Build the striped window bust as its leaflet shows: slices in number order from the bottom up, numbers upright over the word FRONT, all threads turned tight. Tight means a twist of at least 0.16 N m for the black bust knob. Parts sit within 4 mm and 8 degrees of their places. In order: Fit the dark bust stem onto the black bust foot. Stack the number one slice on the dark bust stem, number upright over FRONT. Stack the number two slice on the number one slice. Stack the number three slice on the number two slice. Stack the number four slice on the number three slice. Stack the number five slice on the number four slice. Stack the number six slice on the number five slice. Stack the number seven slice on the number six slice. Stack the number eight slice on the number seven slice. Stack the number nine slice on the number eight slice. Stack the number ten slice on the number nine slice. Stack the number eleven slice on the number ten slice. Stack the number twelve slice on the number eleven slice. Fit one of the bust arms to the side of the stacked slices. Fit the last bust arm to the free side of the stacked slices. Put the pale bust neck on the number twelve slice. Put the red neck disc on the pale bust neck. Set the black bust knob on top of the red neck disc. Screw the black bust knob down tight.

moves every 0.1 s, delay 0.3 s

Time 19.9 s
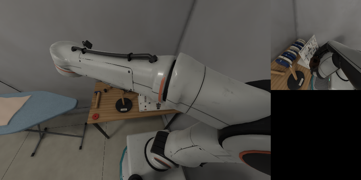C550 R484595337496593535599500511040t521536676i534598678m508597677r485561580l469559572e544531256

R489500528
R488500530
R490500527
R494499519
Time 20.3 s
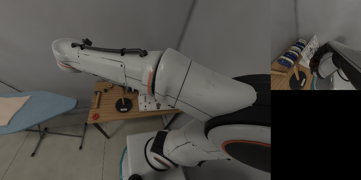C550 R481595344496594535599500511040t521536676i534598678m508597677r485561580l469559572e540530258

R497499512
R499499505
hold
hold
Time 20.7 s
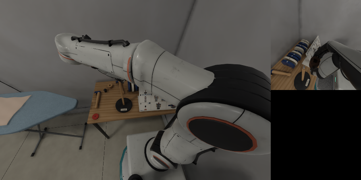C550 R477595354496594535599500511040t521536676i534598678m508597677r485561580l469559572e532530263

hold
hold
hold
hold
